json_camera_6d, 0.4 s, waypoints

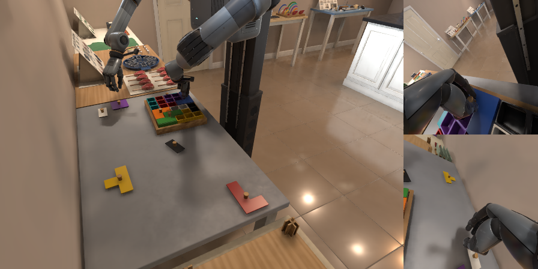R -412 -230 1146, 0 80 61, -36 57 -74, 15, tips 16 31 123, 25 62 125, 6 62 125, -13 40 67. L -91 -214 1277, -1 77 64, -23 62 -75, 9, tips 17 -33 123, 24 -58 125, 6 -59 125, -13 -42 57. Base. Camera 674, 0 -80 -61
{"right": {"position": [-0.412, -0.230, 1.146], "rotation": [0.935, 0.215, -0.283, -0.355, 0.566, -0.744], "gripper": 0.015, "thumb": [0.016, 0.031, 0.123], "index": [0.025, 0.062, 0.125], "middle": [0.006, 0.062, 0.125], "ring": [-0.013, 0.040, 0.067]}, "left": {"position": [-0.091, -0.214, 1.277], "rotation": [0.974, 0.153, -0.170, -0.228, 0.621, -0.750], "gripper": 0.009, "thumb": [0.017, -0.033, 0.123], "index": [0.024, -0.058, 0.125], "middle": [0.006, -0.059, 0.125], "ring": [-0.013, -0.042, 0.057]}, "base": [0.000, 0.000, 0.000]}

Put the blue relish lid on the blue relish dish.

{"right": {"position": [-0.412, -0.230, 1.146], "rotation": [0.935, 0.215, -0.283, -0.355, 0.566, -0.744], "gripper": 0.015, "thumb": [0.017, 0.030, 0.123], "index": [0.025, 0.062, 0.125], "middle": [0.006, 0.063, 0.125], "ring": [-0.013, 0.040, 0.067]}, "left": {"position": [-0.092, -0.225, 1.269], "rotation": [0.974, 0.153, -0.170, -0.228, 0.621, -0.750], "gripper": 0.033, "thumb": [0.017, -0.022, 0.123], "index": [0.026, -0.070, 0.125], "middle": [0.006, -0.071, 0.124], "ring": [-0.013, -0.041, 0.062]}, "base": [0.000, 0.000, 0.000]}
